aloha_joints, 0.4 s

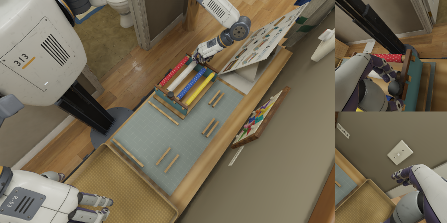R joints 103 63 -67 129 -98 97 -117, 446 -231 436, 0 0 -100, 100 0 0, 96, tips 15 -12 123, 21 106 124, 4 106 125, -13 107 122, -28 104 102. L joints 92 49 -121 60 126 -98 -150, 500 425 137, 0 0 -100, 89 45 0, 42, tips 15 -19 124, 24 -76 125, 6 -76 126, -10 -41 59, -22 -40 54. Torso joints 817. Base. Camera 593 -128 802, -18 32 -93, 90 44 -2
[1.610, 0.864, -2.104, 1.042, 2.203, -1.709, -2.609, 0.44, 0.015, -0.019, 0.124, 0.024, -0.076, 0.125, 0.006, -0.076, 0.126, -0.010, -0.041, 0.059, -0.022, -0.040, 0.054, 1.795, 1.100, -1.172, 2.246, -1.706, 1.701, -2.042, 1.00, 0.015, -0.012, 0.123, 0.021, 0.106, 0.124, 0.004, 0.106, 0.125, -0.013, 0.107, 0.122, -0.028, 0.104, 0.102, 0.817, 0.000, 0.000, 0.000]

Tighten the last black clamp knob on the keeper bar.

[1.625, 1.113, -2.076, 1.216, 2.432, -1.305, -1.916, 0.45, 0.015, -0.018, 0.124, 0.024, -0.076, 0.125, 0.006, -0.076, 0.126, -0.010, -0.040, 0.065, -0.021, -0.039, 0.058, 1.787, 1.103, -1.169, 2.250, -1.710, 1.699, -2.041, 1.00, 0.015, -0.012, 0.123, 0.021, 0.106, 0.124, 0.004, 0.106, 0.125, -0.013, 0.107, 0.122, -0.028, 0.104, 0.102, 0.819, 0.000, 0.000, 0.000]
